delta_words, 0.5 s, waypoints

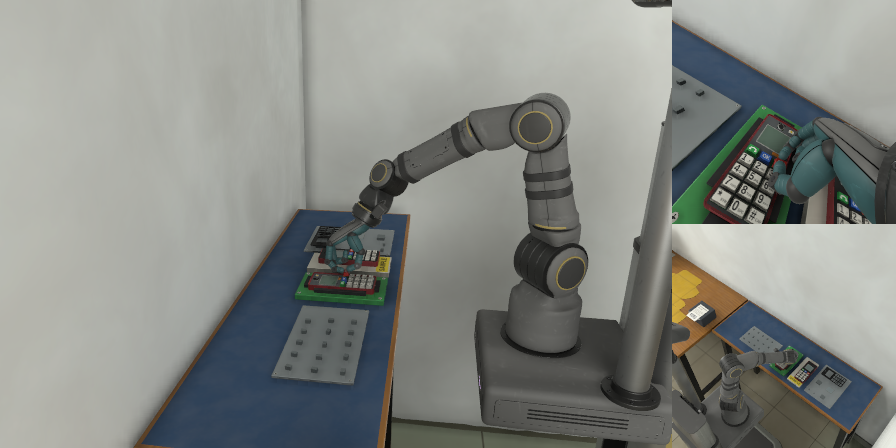R 16 507 1074, 8 94 -32, -96 16 23, 0, tips 14 29 91, 16 46 92, 6 36 58. Base. Camera 538, 0 35 94, 100 0 0

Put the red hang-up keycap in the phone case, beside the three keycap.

R left 3 down 6 near 2 tipaway 1 cw 1 open 1t500503499i500497499m500500501
